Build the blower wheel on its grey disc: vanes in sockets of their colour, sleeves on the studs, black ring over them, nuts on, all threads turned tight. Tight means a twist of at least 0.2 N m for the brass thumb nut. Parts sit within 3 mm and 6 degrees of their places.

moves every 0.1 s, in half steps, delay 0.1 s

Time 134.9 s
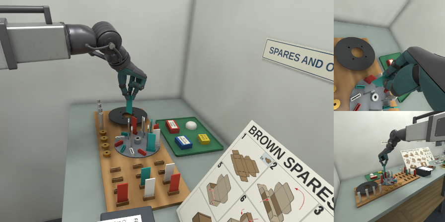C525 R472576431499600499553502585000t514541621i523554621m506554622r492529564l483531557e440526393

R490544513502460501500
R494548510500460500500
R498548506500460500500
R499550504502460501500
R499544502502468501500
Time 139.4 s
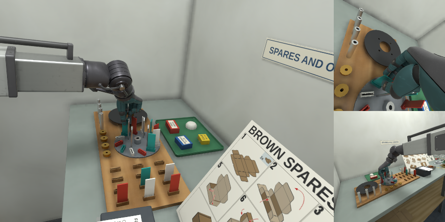C525 R469601433500600498515502599009t515535622i523559622m506560622r492530574l483531565e447546393

Rr500501503l500500504
R503498499l500501502
R501484498500504500500l500501502
R501466498500512500500i501501501
R504454495500524500500
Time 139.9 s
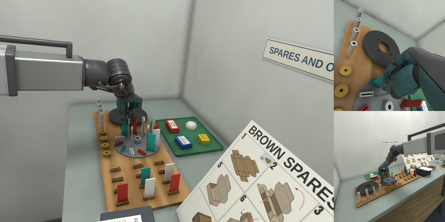C525 R469598433500600498517502598009t515535621i523559622m506560622r492531578l482532570e447545393

R509456488499534502500
R516462481499538502500
R521470474500540500500
R525478469500540500500
R526486467500540500500
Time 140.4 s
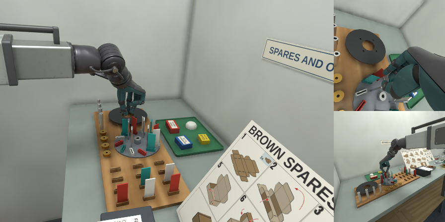C525 R472588429498600498547503588010t515535621i524560622m506560622r492531578l482532570e442537391

R527494465498540499500
R525496465498540499500
R526498467498540499500
R526500467500540500500
R526502467500540500500
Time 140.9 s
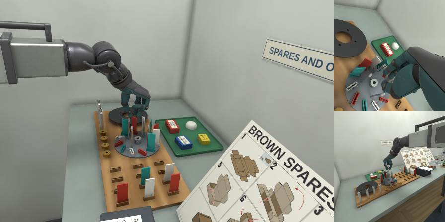C525 R479587420497600498575504565010t515535621i524560622m506560622r492531578l482532570e440535388

R524502466500540500500
R523500468497540501500
R523500468497540501500
R525502469498540499500
R525502469500540500500
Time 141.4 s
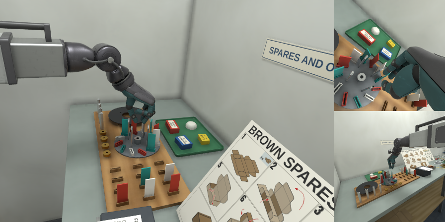C525 R484587412496600498593504537010t515535621i524560622m506560622r492531578l482532570e440535387

R525502469500540500500
R523502468498540499500
R523502468497540501500
R523502468499540502500
R525502469500542500500
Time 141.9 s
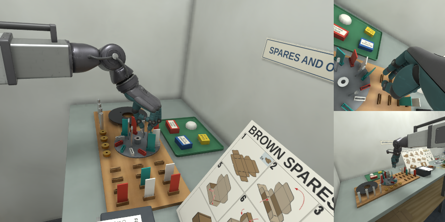C525 R490588404495600499600505502010t515535621i524560622m506560622r492531578l482532570e443535388

R525502469500542500500
R523502468500540500500
R523504468499540502500
R524504466497540501500
R526504467497540501500
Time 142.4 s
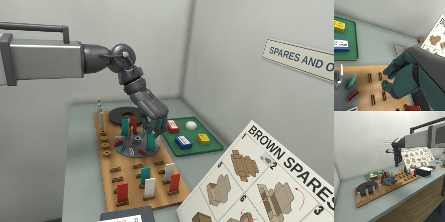C525 R497588395495600502592505462010t515535621i524560622m506560622r492531578l482532570e449535389

R526504467500540500500
R526506467500540500500
R524508466500540500500
R527508465500540500500
R527508465499540502500
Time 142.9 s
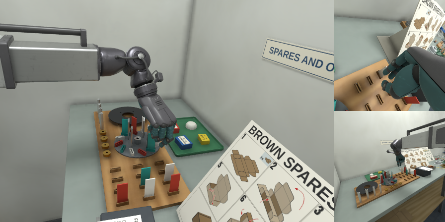C525 R503590386496600503572505431010t515535621i524560622m506560622r492531578l482532570e459536390

R527510465499540502500
R527516465500540500500
R525520465500538500500
R519524473500534500500
R512526485500528500500
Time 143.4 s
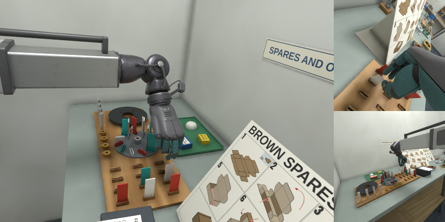C525 R509593377497600505544506410010t515535621i524560622m506560623r492531578l482532570e472539388

R507520494499516502500
hold
hold
hold
R500512500
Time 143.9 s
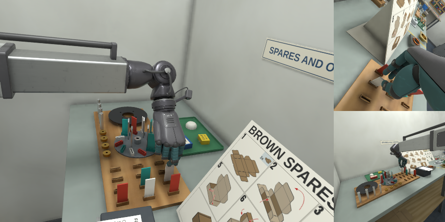C525 R510597376497600505534506406010t515535621i524560622m506560622r492531578l482532570e476543388

R502526501500498500500
R502528501
R503522499
R501512498
hold
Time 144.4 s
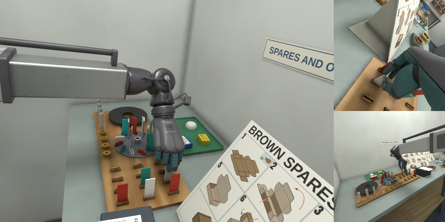C525 R510602376497600505535506407010t515535621i524560622m506560622r492531578l482532570e476547388

R500500500
Rt500502500i500496499m500497500
Rt500504501i500495499m500496501
Rm500496500
Rt500504500i500496499m500495500
Rt500505500i500496499m500495500
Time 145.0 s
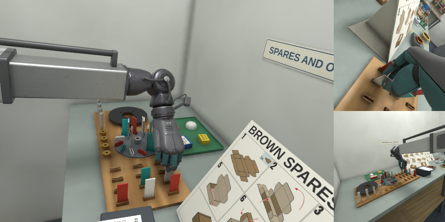C525 R510602376497600505535506407003t515538622i524556622m506556623r492531578l482532570e476547388

Rt500502499i499499500m500499500
Rt501508496i499497499m500498498r500500498l500500499
Rt502513494i498495499m499496497r500499496l501499496
Rt502514494i498494498m499494496
Ri498493498r500499496l502499496
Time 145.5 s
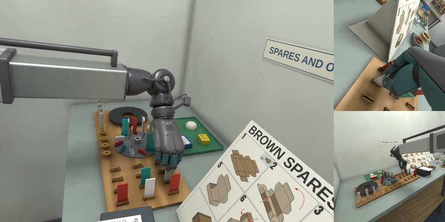C525 R510602376497600505535506407000t515540622i524555621m506555623r492531577l482532569e476547388

Rt501512495r500499496l502500496
Rr500499496l501500496
Rr500499496l501499496
R502490501i499495498r500499496l500499496
R500470500r500499496
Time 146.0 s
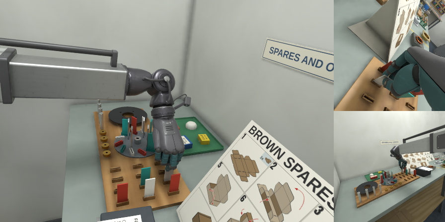C525 R510602376497600505535506407000t515541622i523554621m506554622r492530572l484531562e476547388

R497446503500498500500r500499496l500500498
R493422508m500494498r500499496l500501498
R481410521498498499500
R466412538498496499500
R449426557498496499500r500501498
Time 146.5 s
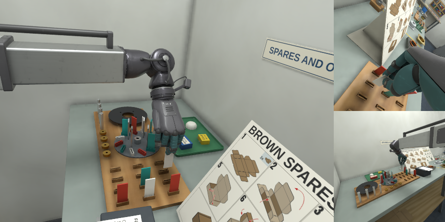C525 R508587378497600505536505407000t515540622i523554621m506554623r492528566l483531557e474534390

R439444568498496499500
R431462576498496499500
R427478581498496499500
R425494582497496501500
R425504582497496501500
